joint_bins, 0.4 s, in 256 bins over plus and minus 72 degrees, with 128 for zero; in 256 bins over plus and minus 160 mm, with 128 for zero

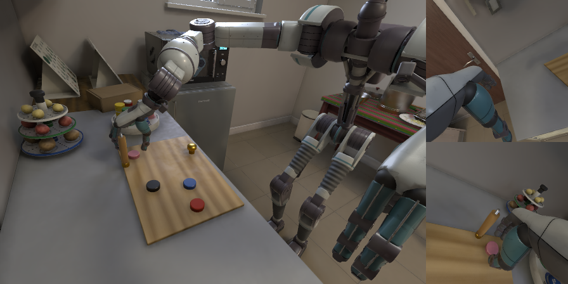R joints 109 51 -101 94 46 -68 86, 837 -332 875, 0 0 -100, 87 -49 0, 52, tips 21 21 153, 30 94 154, 6 94 154. L joints 82 60 -42 115 56 -86 42, 721 318 1079, 0 0 -100, -100 0 0, 119, tips 22 14 152, 30 -130 154, 6 -130 154. Torso joints 455. Base. Camera 1030 312 1311, -56 -63 -53, -78 61 10

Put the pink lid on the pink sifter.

126 127 128 127 126 129 129 107 128 130 128 127 128 128 128 128 129 128 128 128 128 128 128 128 255 128 128 128 128 128 128 128 128 128 128 128 128 128
